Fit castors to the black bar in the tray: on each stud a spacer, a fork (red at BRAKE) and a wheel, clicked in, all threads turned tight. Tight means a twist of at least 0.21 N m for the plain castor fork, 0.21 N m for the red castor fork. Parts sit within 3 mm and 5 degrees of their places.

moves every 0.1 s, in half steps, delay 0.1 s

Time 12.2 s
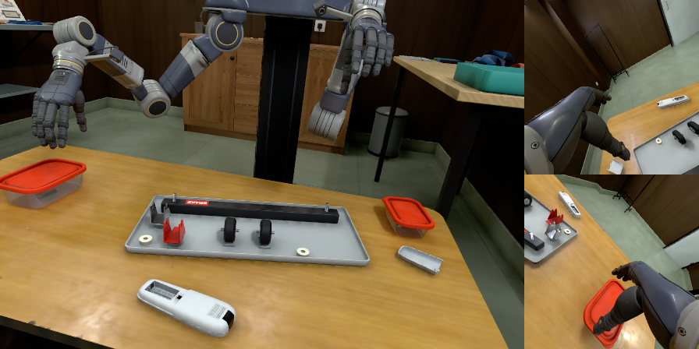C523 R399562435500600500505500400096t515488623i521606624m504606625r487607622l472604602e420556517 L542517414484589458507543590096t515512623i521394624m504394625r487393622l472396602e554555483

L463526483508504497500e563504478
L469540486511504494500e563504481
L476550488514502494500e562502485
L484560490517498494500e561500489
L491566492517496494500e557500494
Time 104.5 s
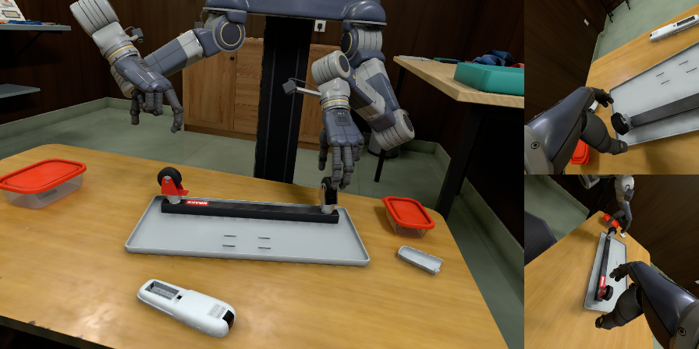C523 R447551433500600500597500475083t514497625i523595626m507596626r490540566l478539559e411538501 L545565424501600500479500598082t515502624i524405625m506404625r490459564l478460558e597555482

L540420536500502500500e521474484
L550434546r500501501l500500501e531482497
L551454545501502501500l500501501e551478502
L537478534501502501500e548480505
L523494520e531488505
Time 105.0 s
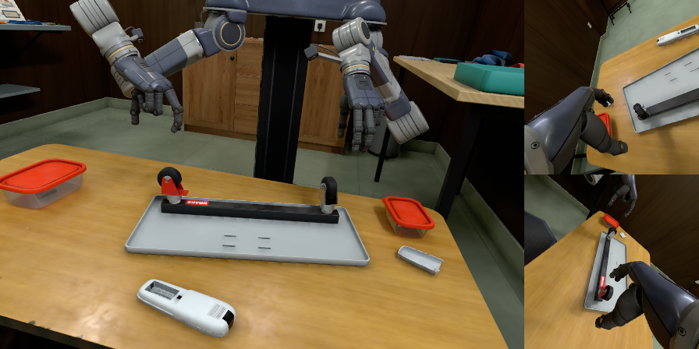C523 R447551433500600500597500475083t514497625i523595626m507596626r490540566l478539559e412538501 L556551434500600500480500598083t515502624i524404625m506404625r490460566l479461559e607549481

L509498508
hold
hold
hold
hold
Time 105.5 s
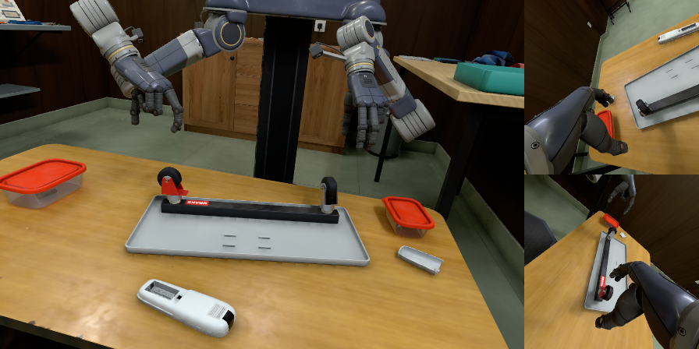C523 R447551433500600500597500475083t514497625i523595626m507596626r490540566l478539559e411538501 L557550435500600501480499598083t515502624i524404625m506404625r490460566l479461560e608549481

hold
hold
hold
hold
hold
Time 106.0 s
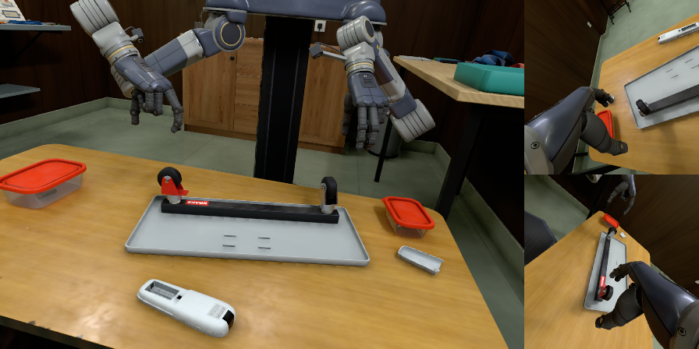C523 R447551433500600500597500475083t514497625i523595626m507596626r490540566l478539559e411538501 L557550435500600501480499598083t515502624i524404625m506404625r490460566l479461560e608549481

done
